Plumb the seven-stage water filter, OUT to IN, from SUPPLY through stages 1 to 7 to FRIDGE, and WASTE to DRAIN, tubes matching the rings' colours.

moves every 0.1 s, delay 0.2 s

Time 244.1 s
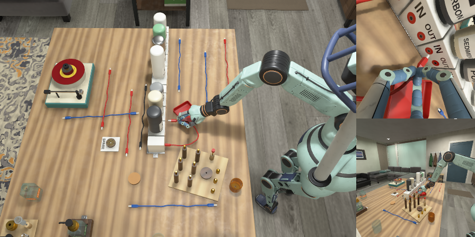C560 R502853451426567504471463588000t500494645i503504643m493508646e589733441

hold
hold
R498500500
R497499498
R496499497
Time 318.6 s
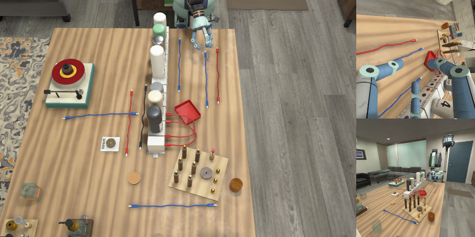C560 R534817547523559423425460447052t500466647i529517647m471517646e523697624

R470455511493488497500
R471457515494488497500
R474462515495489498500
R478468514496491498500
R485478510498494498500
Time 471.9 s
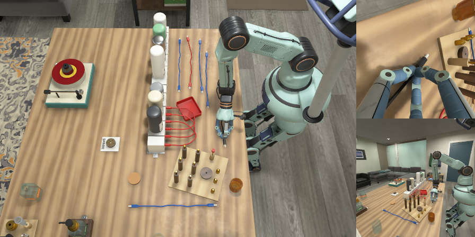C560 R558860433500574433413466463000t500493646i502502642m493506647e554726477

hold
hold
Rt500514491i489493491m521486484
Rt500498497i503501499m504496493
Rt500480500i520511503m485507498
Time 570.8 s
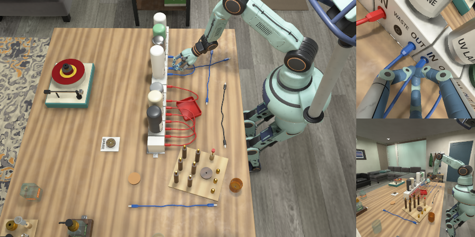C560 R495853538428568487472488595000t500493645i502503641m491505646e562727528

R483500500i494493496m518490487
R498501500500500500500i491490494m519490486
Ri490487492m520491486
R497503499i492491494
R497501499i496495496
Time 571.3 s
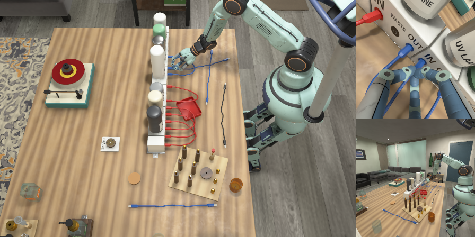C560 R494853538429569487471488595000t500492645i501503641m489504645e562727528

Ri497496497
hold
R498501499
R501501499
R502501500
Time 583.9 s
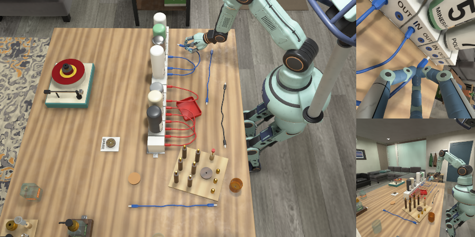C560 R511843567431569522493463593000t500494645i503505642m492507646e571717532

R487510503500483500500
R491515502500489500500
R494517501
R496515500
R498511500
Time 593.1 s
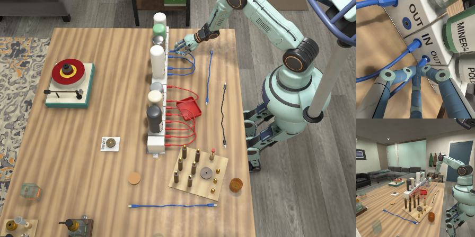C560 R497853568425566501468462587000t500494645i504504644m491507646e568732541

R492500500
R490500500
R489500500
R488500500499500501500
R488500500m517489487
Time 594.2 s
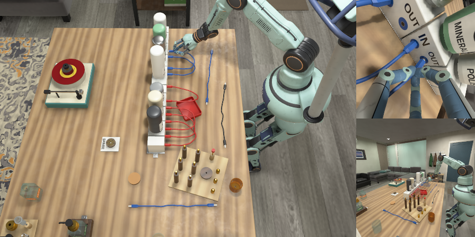C560 R496853569425567501468463587000t500493645i502503642m490505645e567732541

Rm519490486
hold
hold
R486500499m520490486
R485500499
hold
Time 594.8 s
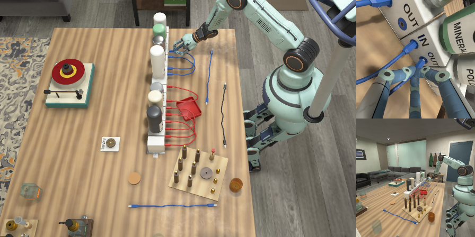C560 R495853569426567501468464588000t500493645i501503641m490504644e567732541

R489502499
Rm520491485
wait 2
R492501499m521491485
R495501499
R498500499
R500500499
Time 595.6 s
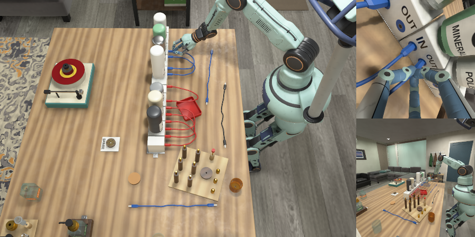C560 R494853569425567501468463587000t500493645i500503641m489503644e566732541

R501500499
R503500499
hold
hold
R500499499t500494500i517506506m500503501
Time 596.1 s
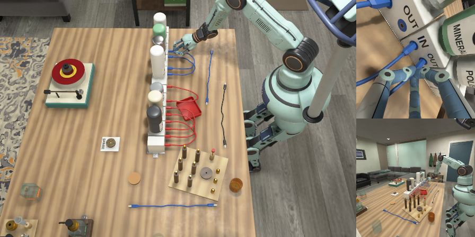C560 R495853569425566501468463587000t500493645i500503641m489503644e567732541

Rt500473501i531514506m483514503
R500499499t500466500i536516505m476518503
Rt500471500i520511501m475518501
R500498500t500490500i506504500m490506500
R500497500m500499500
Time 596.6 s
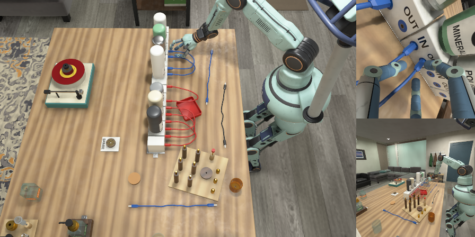C560 R495853568425566501468463587048t500468646i528515647m474516647e567732541

R502492499500498500500t500500501i498499500m505496500
R504485499500496500500t500500501
R509477499500492499500t500501501
R515472497501486498500m501499500
R524474492501481498500t500502500
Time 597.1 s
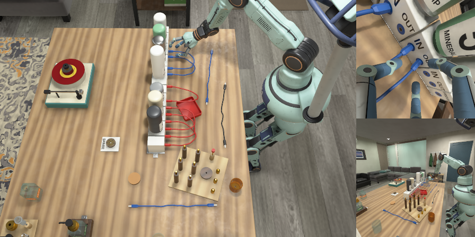C560 R496848568425566498465463586055t500463646i530517647m470518647e569729541

R532480487500478498500t500502500
R539489481500476497500
R544495477501475497500
R541498477500477498500
R534499480500481498500
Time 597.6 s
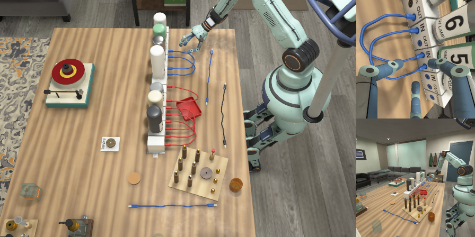C560 R512837561433569472434463566052t500466647i530517647m471517647e578719542

R523500487500487499500
R512500493500493499500
R506500497500497499500
R502500499
hold
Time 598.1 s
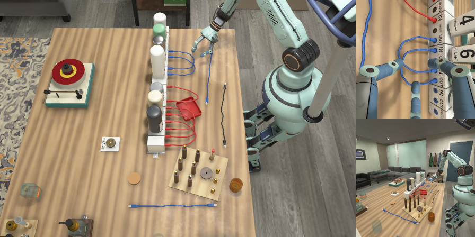C560 R526837553444570457419464547052t500466647i530517647m471517647e583716544

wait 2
B501503500
B503509500
B505516500
B507522501
B509527501
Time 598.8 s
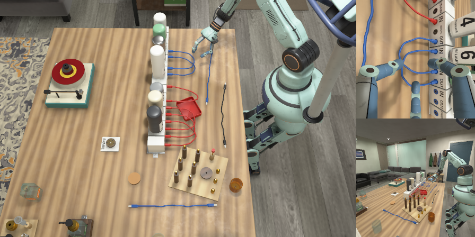C560 R526837552444570457419465547052t500466647i530517647m471517647e582716542

B510531501
B510533501
B511535501
B511535501
B511532501
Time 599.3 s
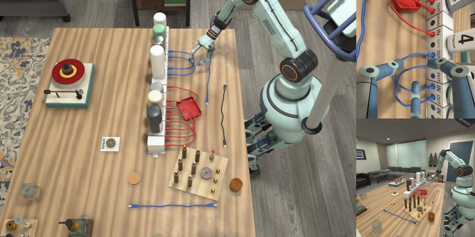C560 R520837536444570457419465547052t500466647i530517647m471517647e577716528

B510529501
B508526500
R500500500 B507521500
B505515500
B503508501
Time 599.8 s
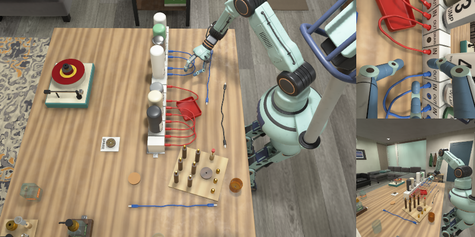C560 R514837519444571456419465547052t500466647i530517647m471517647e571716510

hold
hold
hold
hold
hold
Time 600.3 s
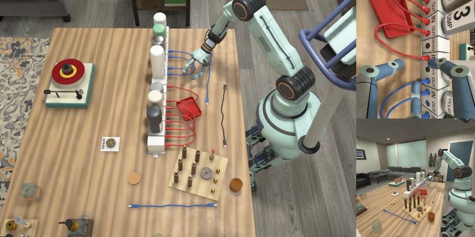C560 R513837514444571456419464546052t500466647i530517647m471517647e570715506

R505501498500498500500
R511502495500495500500
R522503489501490499500
R532504484501486499500
R539506481501482499500
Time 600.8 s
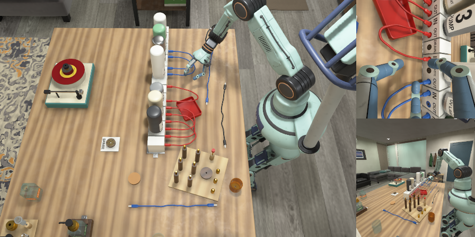C560 R515837513446570454417464544052t500466647i530517647m471517647e570715506

R542509479501479498500
R536513480501478498500
R528518482502478498500
R515521487502480499500
R505521492501483499500
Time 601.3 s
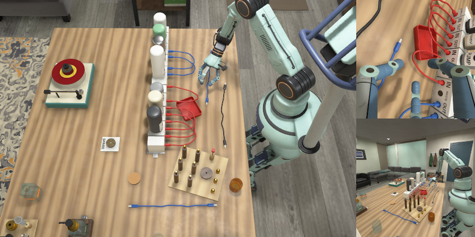C560 R535841503465573441407465513052t500466647i530517647m471517647e572715508

R500516496501489499500
R500510497501494499500
R500504499500497500500
R500501500500499500500
hold
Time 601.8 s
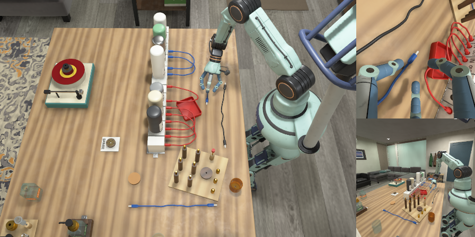C560 R540850498482574436407466488052t500466647i530517647m471517647e567723510

hold
R500503498500501500500t500506500i495497500m505497500
R500508497500502500500
R500513496500503500500t500506500i495497500
R499516495500504500500t500506500i495497500m505497500
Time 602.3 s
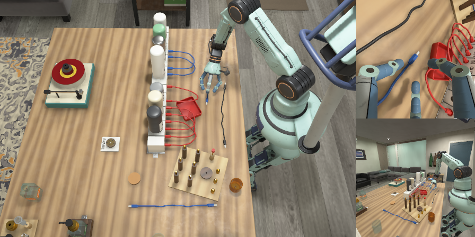C560 R540851498482574436407466487051t500467647i529517647m471517647e566723510

R500516496500504500500t500506500i495497500m505497500
R500513497t500506500i495497500
R500509498t500506500i495497500m505497500
R499506499t500506500i495497500m505497500
R500505500t500505500i495497500m505497500
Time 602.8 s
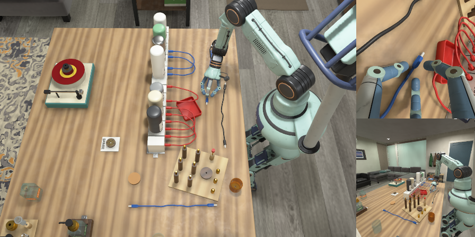C560 R540859496479574437406467493032t500477647i521512647m479512647e564729512

R500505500t500504500i495497500m504497500
R499505500t500503501i495497500m504497500
Rt500502501i495497499m503496500
R499504500t500502502i495497500m503496501
Rt500502502i495497500m502496501
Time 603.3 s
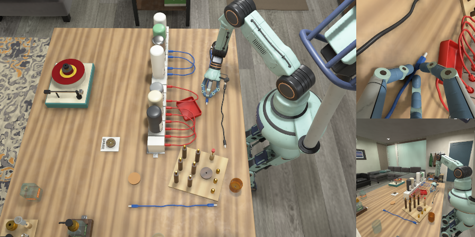C560 R540861496479574437406467492014t500488645i515508647m487510646e564730513

Rt500502502i498499500m503496501
Rt500503501i500500499m504495500
Rt500505500m503496499
R499503499t500501500i497499499
R499499498t500506496i489494495m510492494
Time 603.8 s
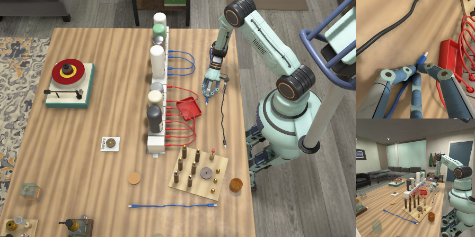C560 R540861496479574437406466493006t500492647i511506647m491508648e564730513

R499494498t500507496i488493495m511490493
R499486499t500509495i489494494m512490492
R500478500i491494495m513490492
R501473500t500510494i491494494m514490491
R501472500t500511494i490493493m515489490
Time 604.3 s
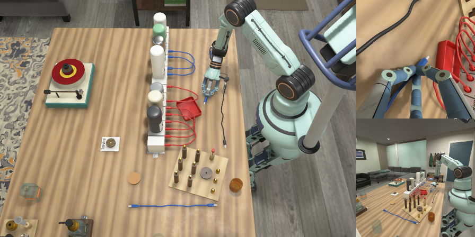C560 R539858495479574437406467492000t500493647i506504645m492507647e564728512

R500476500t500512493i489493492m516489489
R500482500t500513493i489493493m517488489
R500490500t500514492i489492492m518488488
Ri488492491m519487487
Rt500515491i487491490m520487486
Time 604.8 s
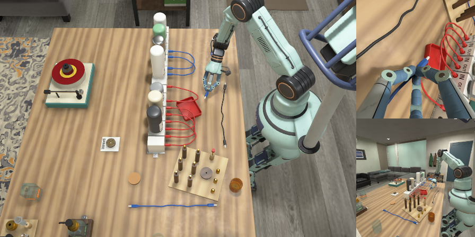C560 R540845496478575437406466492000t500494646i504503644m492507647e569717506

Rt500516491i486491489m520486485
Rt500509493i494496494m507494494
Rt500512491m514490489
hold
Rm515489488
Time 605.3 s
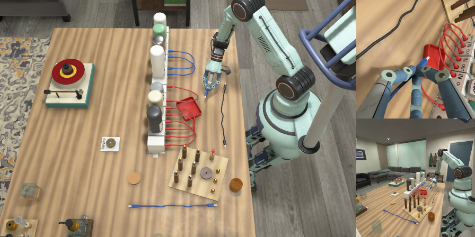C560 R540844495478574437406466492000t500493646i504503644m492507647e569716506

Rm516489488
hold
Rm516489488
hold
hold
Ri494495496
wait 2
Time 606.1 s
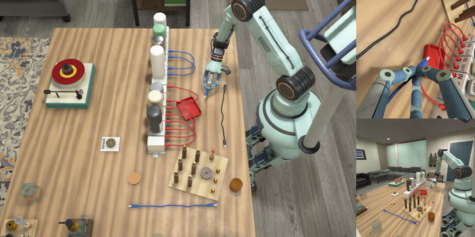C560 R540844495478574437406466492000t500493645i504504643m492507646e569716506

R498495504500501500500
R497490508
R495481516499503500500
R493472523499504500500
R490464530499505500500
R489460534499506500500
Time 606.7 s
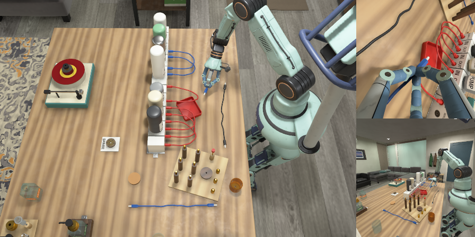C560 R538840499477574437406466495000t500493645i504504643m492507646e571714506

R489459538498507501500
R490462539498507501500
R490465541499507501500
R490466544499507501500
R491469545498508501500
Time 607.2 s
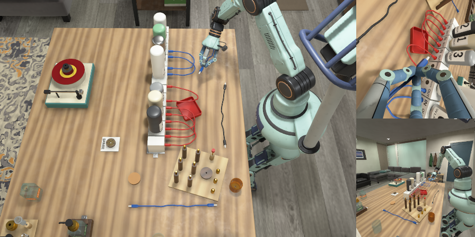C560 R532819518469572438406466506000t500493645i504504643m492507646e579708506

R491471547498509501500
R492474546498510502500
R493476547498511502500
R495478551498511502500
R497483551499510502500
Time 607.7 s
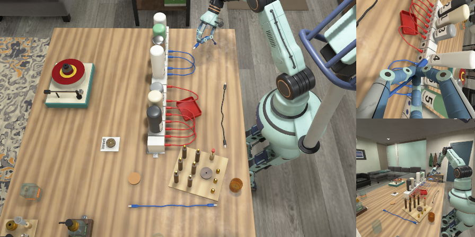C560 R527802543459570442409465522000t500493645i504504643m492507646e583711512

R498490548499510502500
R498499540499510501500
R495512525499513501500
R491524506500515501500
R486535488501517501500
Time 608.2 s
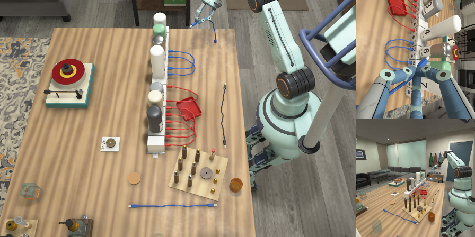C560 R525795569447567449415464539000t500493645i504504643m492507646e587723524

R482543477501519500500
R482545472501519500500
R482546472500519500500
R482546472500519499500
R481547472500519499500
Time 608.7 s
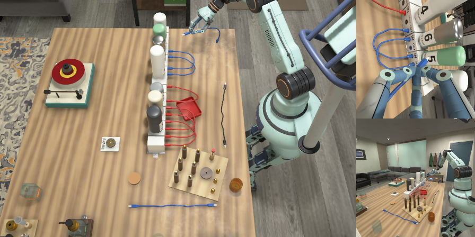C560 R517814564433567468433463564000t500493645i504504643m492507646e584718519

R482546472501518499500
R484542476501516499500
R487539482500513500500
R490534488500509500500
R493528494500505500500
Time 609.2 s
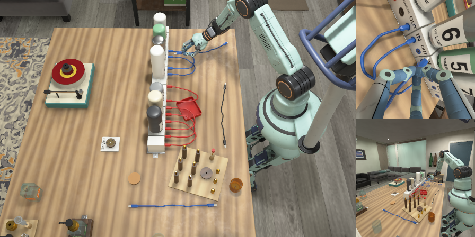C560 R507839550427568492457464583000t500493645i504504643m492507646e573721514

R495520498
R497513501
R499508501
hold
hold
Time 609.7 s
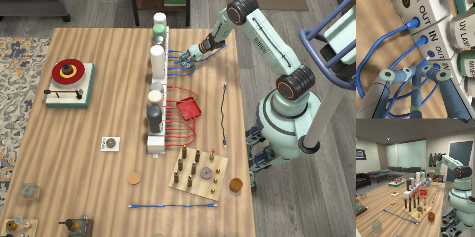C560 R504853547427568498464464586000t500493645i504504643m492507646e567730515

hold
hold
R499500500
R498499500
R496499499
R495498499
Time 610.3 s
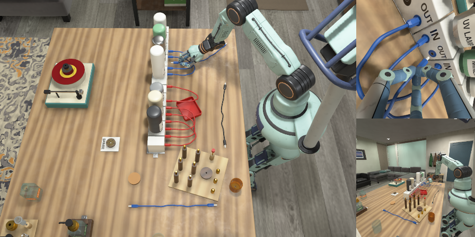C560 R503853547427568498464464586000t500493645i504504643m492507646e566731516

R495498500500499501500
R495498500
R496499500
R495501500
R495502501
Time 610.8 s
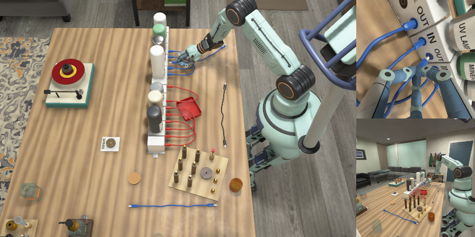C560 R501852547426568498464463586000t500493645i504504643m492507646e566731515

R496503502
R496503502
R496501501
R494499500
R492498499
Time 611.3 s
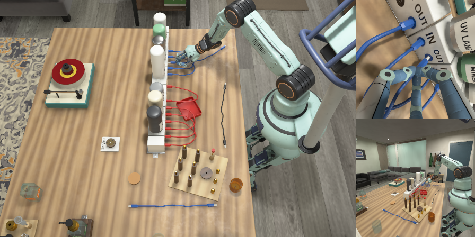C560 R499854547426568498464464586000t500493645i504503643m492507646e565733515

R491499499
R490500500m516489487
R488500500
R487500499m517490487
R486500499i496496497m519491486
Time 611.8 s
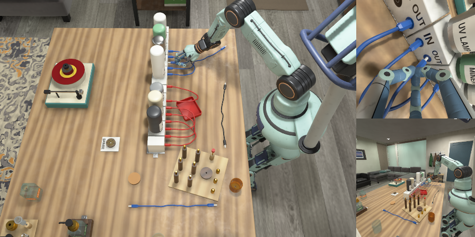C560 R498853548427568498464464586000t500492645i502502641m491505645e564733515

R484500499i494493495
R483500499i492490493m521493486
R485501499i492491494m524496485
R488500499i493492495m525497485
R486501500i491489493m525498485
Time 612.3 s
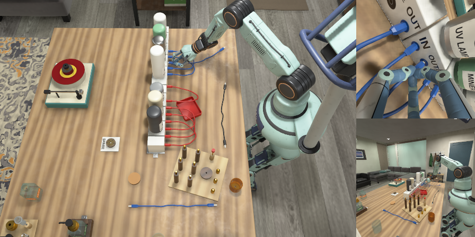C560 R494853547427568498464464586000t500492645i501502640m488500644e563733514

R484501500i489486490
R482501499501499500500i488484488
R498501500500500500500i488483486
R499502500i488482485
Ri499498498
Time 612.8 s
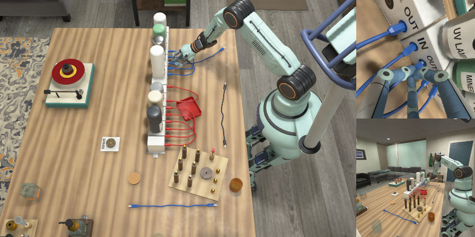C560 R493852547428569498463464586001t500491645i499501640m486499643e562733513

Ri500497498
hold
Ri499496498
R498501500t500522486
R501501500
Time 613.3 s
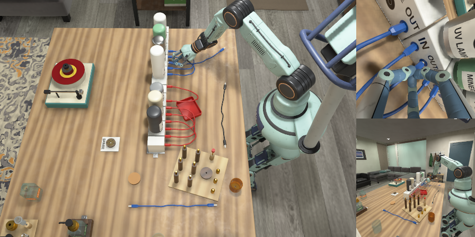C560 R494853547427569498463464586000t500492645i500503640m487500643e562733513

R502501500
R503501501t500521486
R503501501
hold
R502500500
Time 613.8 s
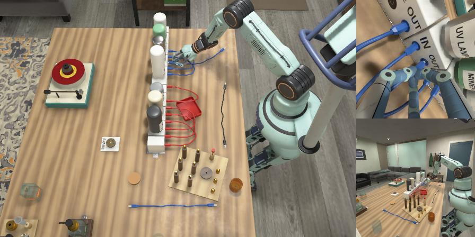C560 R495853547427568498463464586000t500494645i500505640m487502643e563733514

hold
hold
hold
Rt500495499i517507506m495507504
Rt500478501i519507506m492510504
Rt500475501m492513505
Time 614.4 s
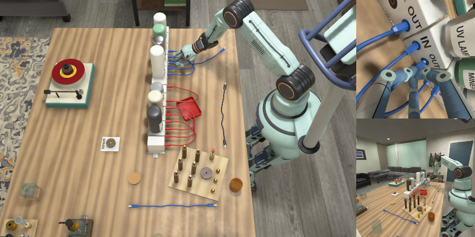C560 R495853547427568498463464586000t500495645i500505640m487502643e563733514

Ri510502503m494508502
Rt500497501i504500501m499502500
Rt500505501
Rt500507500m501498499
Rt500504500
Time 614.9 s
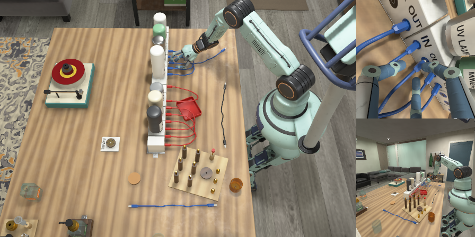C560 R495853547427568498464464586034t500471646i518511646m480513647e563733514

hold
hold
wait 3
R503500500500501501500
R505501501500503502500
R505501501501503502500
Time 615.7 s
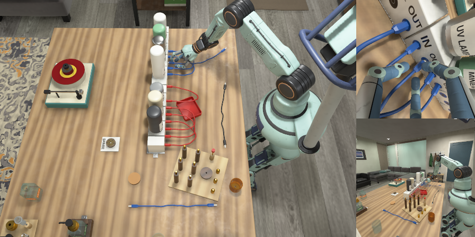C560 R495853547427568498464464586028t500478647i519511647m481511646e563733514

R504501500501502502500
hold
R501500500
hold
hold
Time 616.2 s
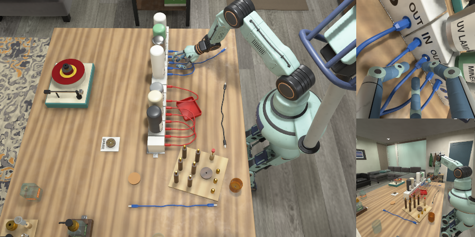C560 R497853548425566501468462587028t500478647i519511647m481511646e564733514

R499501499t500505500i496498500m504498500
R498501498
Rt500505500i496498500
Rt500505500i496497500m504498500
Rt500505500i496497500m504498500
Rt500505500i496497500m504498500
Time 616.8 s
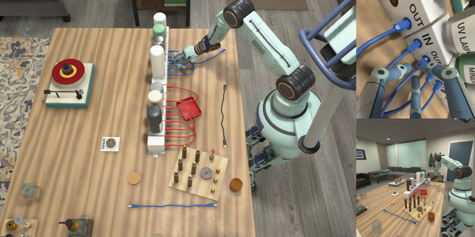C560 R497854547425566501468462587019t500483647i515509647m484509646e563733514

Rt500505500i495498500m504497500
Rt500505500i495498500m504497500
Rt500505500i495498500m504497500
Rt500505500i495497500m504497500
Rt500506500i495497500m505497500
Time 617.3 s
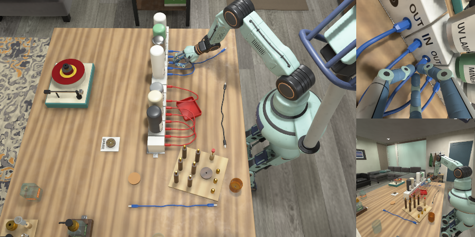C560 R497854547425566501468462587007t500490647i509506647m489506647e563733514

Rt500505499i495497500m506496499
Rt500502498i494496499m507496498
Rt500506497i496497498m505496497
Rt500515489i503501498m509495493
Ri499500496m514493490
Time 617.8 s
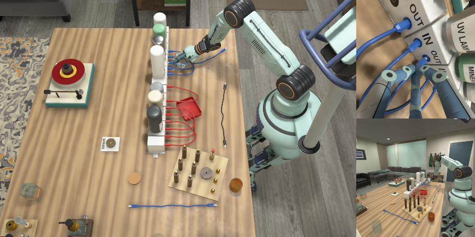C560 R497853547425566501468462587002t500490649i505503648m490505649e563733514

Ri497498495m515492490
Ri492494492m515490488
Ri488491489m516490488
Ri488492489
Ri492494493m516489487
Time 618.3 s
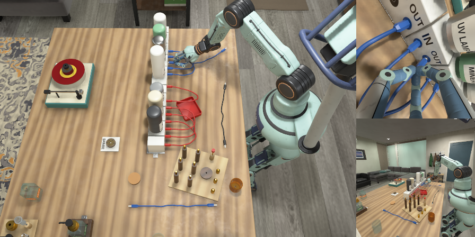C560 R497854547425566501468462587000t500493646i505504644m491506646e563733514

Ri494496496
Ri495496497m517489487
hold
Rm517489487
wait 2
R497500500
R494500500
R492499501
